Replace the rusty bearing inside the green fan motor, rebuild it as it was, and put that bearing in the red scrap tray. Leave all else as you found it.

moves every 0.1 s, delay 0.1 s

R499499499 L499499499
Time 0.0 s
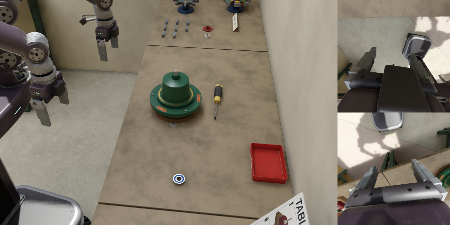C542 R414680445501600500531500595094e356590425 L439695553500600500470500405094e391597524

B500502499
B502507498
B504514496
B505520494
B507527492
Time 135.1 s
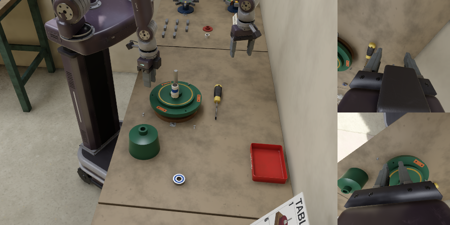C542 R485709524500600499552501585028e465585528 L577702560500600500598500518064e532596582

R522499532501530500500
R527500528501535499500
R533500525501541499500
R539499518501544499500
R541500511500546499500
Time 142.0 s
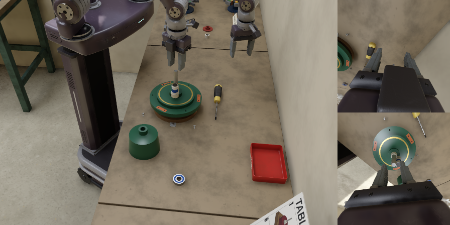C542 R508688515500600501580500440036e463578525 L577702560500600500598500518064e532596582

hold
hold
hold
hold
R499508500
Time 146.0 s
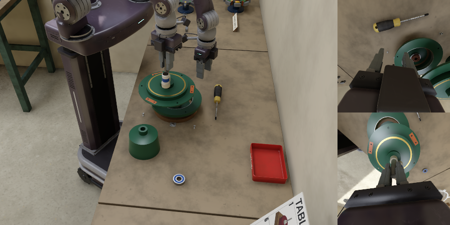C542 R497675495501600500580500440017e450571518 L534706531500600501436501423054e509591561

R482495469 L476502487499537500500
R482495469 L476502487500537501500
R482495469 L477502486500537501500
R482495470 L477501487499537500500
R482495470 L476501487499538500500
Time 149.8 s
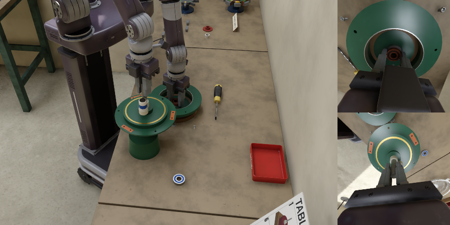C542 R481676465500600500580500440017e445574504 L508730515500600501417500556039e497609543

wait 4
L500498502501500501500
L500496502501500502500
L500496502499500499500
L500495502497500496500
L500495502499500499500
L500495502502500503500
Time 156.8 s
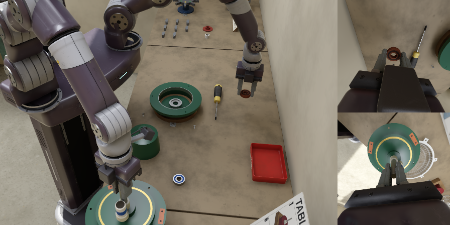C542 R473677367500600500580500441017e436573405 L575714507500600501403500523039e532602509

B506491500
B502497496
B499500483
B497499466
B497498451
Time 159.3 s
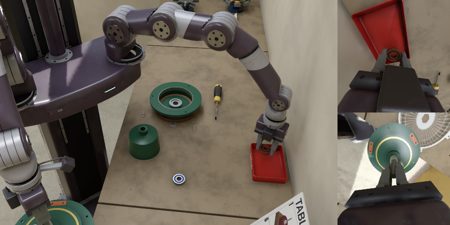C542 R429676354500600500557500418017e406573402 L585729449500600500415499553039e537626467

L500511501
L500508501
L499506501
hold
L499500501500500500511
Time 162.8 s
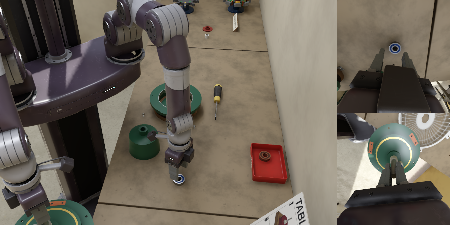C542 R429676353500600500557500418017e406574402 L509730424500600501450501413051e500605437

L500519500
L500511502
L500503502499500500460
L500499502499500500460
L500499502500500500490
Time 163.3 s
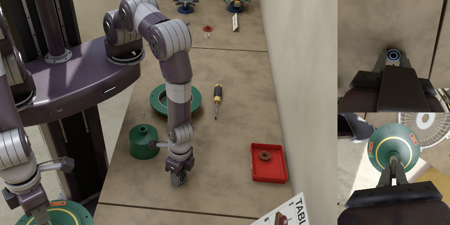C542 R429676353500600500557500418017e406573402 L509736423500600500450501413038e501610436

L500499502500500500490
L500499501500500500490
hold
hold
hold
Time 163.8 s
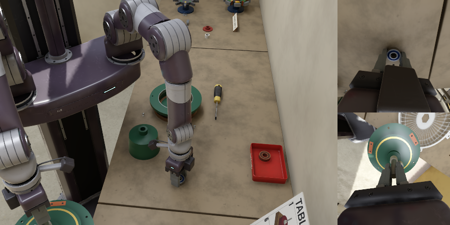C542 R429676353500600500557500418017e406574402 L509736423500600501450501413038e501610435

L500485502
L500470502
L499464502
L499464501
L500464501
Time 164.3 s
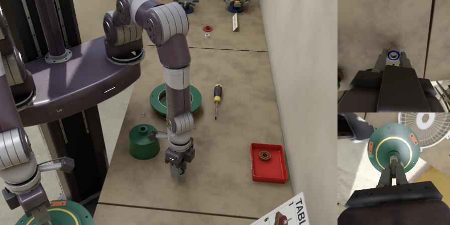C542 R429676353500600500557500418017e406574402 L509722423501600500450501413038e498598440

L499466501
L496467498500501500500
L492470495500504500500
L487478493500516500500
L484487491500529501500
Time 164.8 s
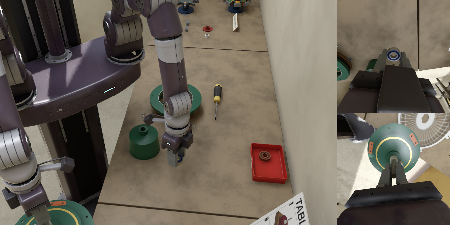C542 R429676353500600500557500418017e406574402 L506706421501600501441501419038e492585445

L480493488500536501500
L478497485500538501500
L476499485500537500500
L475499485499537500500
L475499485499537501500
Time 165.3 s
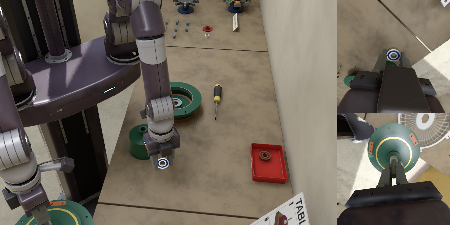C542 R429676353501600500557500418017e406574402 L494705412501600501403501476038e483585441

L475499485500538501500
L476499485500537501500
L475499484500537501500
L475499484500537501500
L476499485499536501500
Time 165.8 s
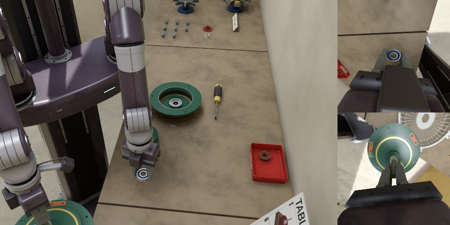C542 R429676353500600500557500418017e406574402 L480705402501600501411500546038e473587437

L477499486499534501500
L480498487499531500500
L488499494500519500500
hold
hold
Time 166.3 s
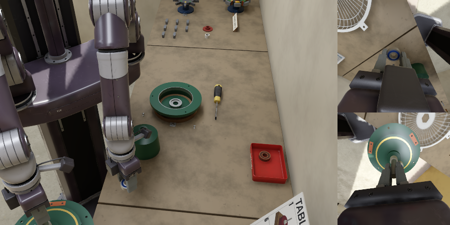C542 R429676353500600500557500418017e406574402 L472705396501600501439500579038e468589434

hold
hold
L500498502
B499502501
B495507504
B489515508
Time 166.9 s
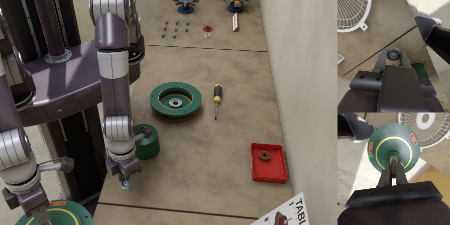C542 R429677353500600500558500418017e407573403 L472705397501600501438500579038e469589436

B482522512
B476529516
B471536520
B468542523
B464546526
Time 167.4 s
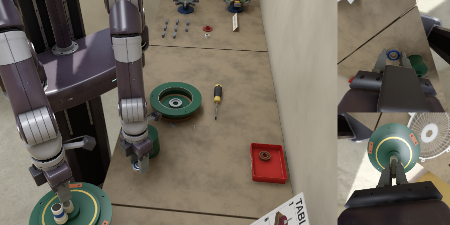C542 R441676374500600500562500422017e418573424 L482705419501600501434500575038e477589461

B461548527
B458552529
B458552529
B457553530
B458552530
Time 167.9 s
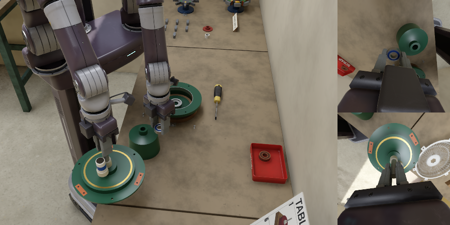C542 R461676412500600500570500429017e432573459 L496705461500600501426500567038e487589502

B459551528
B463547526
B465544525
B469538522
B474532518
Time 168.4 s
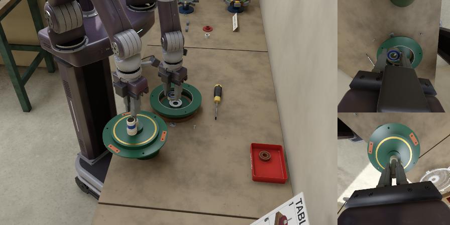C542 R476676449500600500577500436017e442574491 L506705502500600501420500560038e493589540

B480526514
B486519510
B492511506
hold
hold
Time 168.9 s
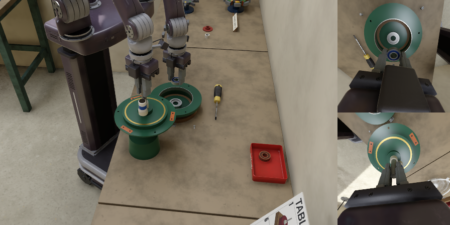C542 R481676465500600500580500440017e445574503 L509705519500600501417500556038e494589553

hold
hold
hold
hold
hold
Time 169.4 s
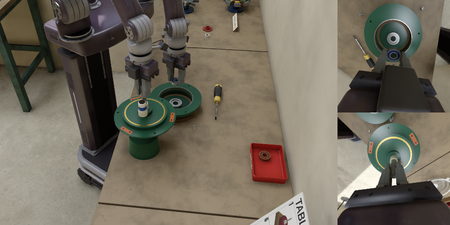C542 R481676464500600500580500440017e445573503 L509705518500600501417500556038e493589553

hold
hold
hold
hold
hold
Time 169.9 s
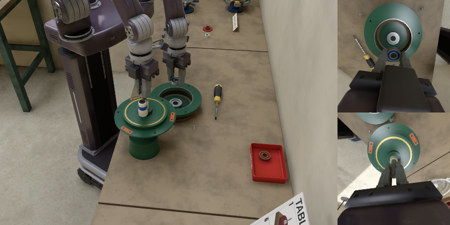C542 R481676464500600500580500440017e445574503 L509705518500600501417500556038e493589553

hold
hold
hold
L499509501
L499520500
L499524499
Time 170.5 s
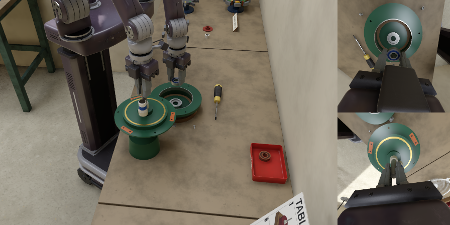C542 R481676464500600500580500440017e445574503 L509708518500600501417499556038e494593551

L499523498
L499523498
L499523499
L499523499
L499520499
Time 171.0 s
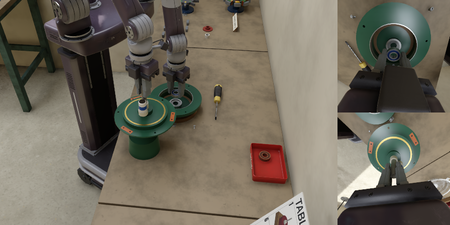C542 R481676464500600500580500440017e445574503 L508722516500600501417499556038e496604545

L499512500
hold
hold
hold
hold
hold
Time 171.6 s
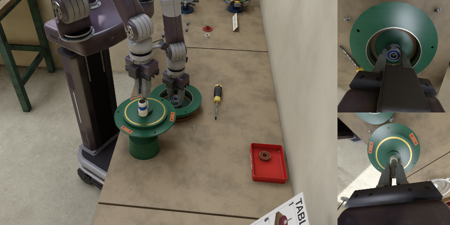C542 R481676464500600500580500440017e445574503 L508727515500600501417500556038e496607544

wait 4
L499500502
L499502502
L499503502
L499503502
L499503502
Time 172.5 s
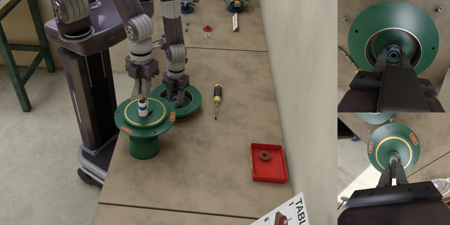C542 R481676464500600500580500440017e445574503 L508728515500600501417500556038e496608544

L500503502
hold
hold
hold
L500502501
L500501500
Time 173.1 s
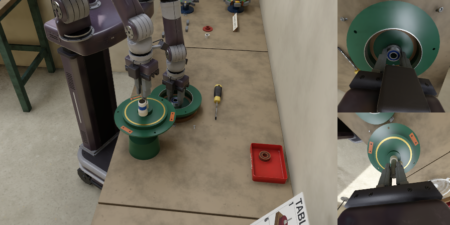C542 R481676464500600500580500440017e445574503 L508729515500600501417499556038e496609544

L501501500
hold
hold
L500500500
hold
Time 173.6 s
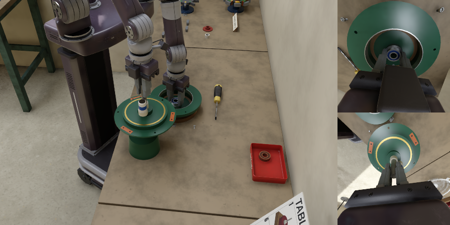C542 R481676464500600500580500440017e445574503 L508729515500600501417499556038e496609544

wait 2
L500503500
L500506500
L501508500
L501509500
L501510500
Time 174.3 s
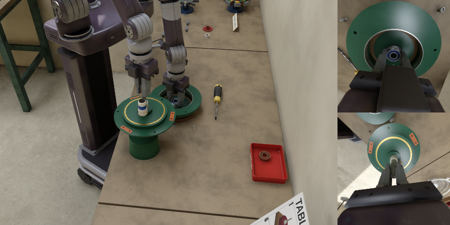C542 R481676464501600500580500440017e445574503 L508730515500600501417499556038e496610543

L501511500
hold
L501510500
L501505500
L501501501
L501499500
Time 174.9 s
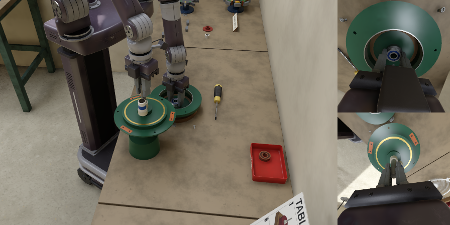C542 R481676464500600500580500440017e445574503 L508730515500600501417500556038e496610543

L501497500
hold
hold
hold
L501497500499500500510
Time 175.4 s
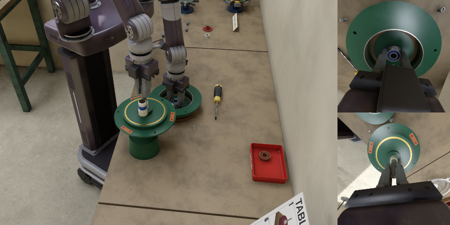C542 R481676464500600500580500440017e445574503 L508730515500600501417499556038e496610543

hold
L500498501
hold
L499498502
L499493502
L500488502
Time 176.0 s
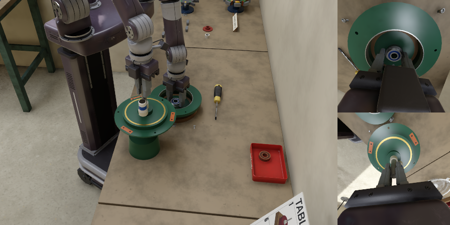C542 R481676464500600500580500440017e445573503 L508729514500600500417500556048e496608544

L500491502
L499496502500500500480
hold
hold
hold
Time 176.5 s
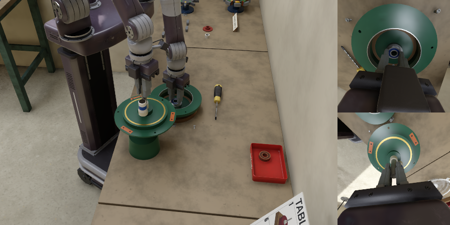C542 R481676464500600500580500440017e445574503 L508726514500600501417500556028e496607544

L500500502
L500502502
L500504502
L500505502
L500506502
L500507502
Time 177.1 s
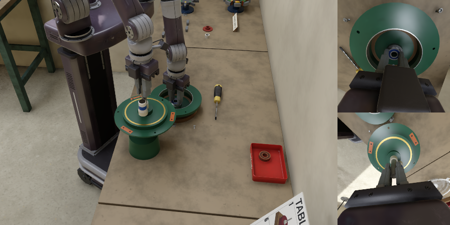C542 R481676464501600500580500440017e445573503 L508728515500600501417500556028e496608544

L500509502
L500511502
hold
L500512502
L500511502
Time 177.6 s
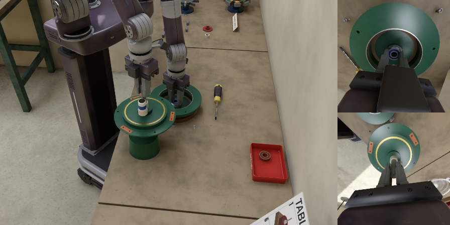C542 R481676464501600500580500440017e445574503 L508728515500600500417500556028e496609544

L500507502
L500503502
L499499502
L499496501
hold
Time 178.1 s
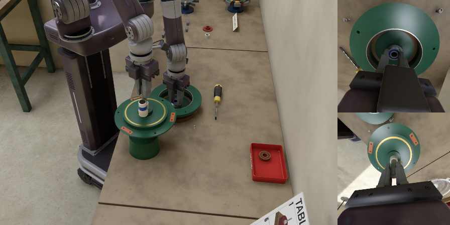C542 R481677464500600500580500440017e445574503 L509727514500600501417500556028e496608544

L499496502500500500522
hold
L500499502
hold
hold
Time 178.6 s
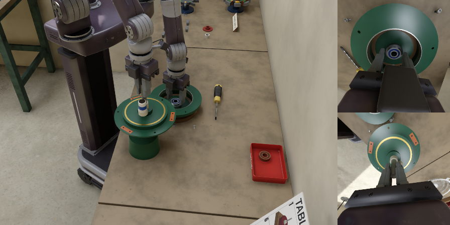C542 R481676464500600500580500440017e445574503 L508727514500600501417499556050e496608544

L500501502
L499504502
L499505502
L500504501
L500502502
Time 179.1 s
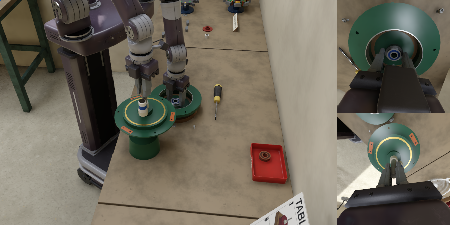C542 R481676464500600500580500440017e445573503 L508729514500600501417499556050e496609544

L499500502500500499460
L499499502500500499460
L501499500499500500462
hold
hold
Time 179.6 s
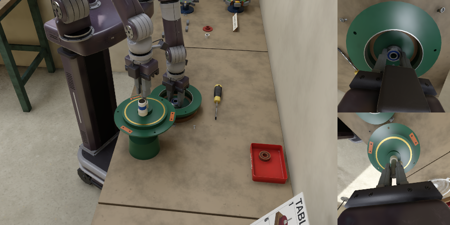C542 R481676464500600500580500440017e445574503 L508730515500600501417500556038e496610543

L501498501
L501497501
hold
hold
L500498501
L499499502499500499514
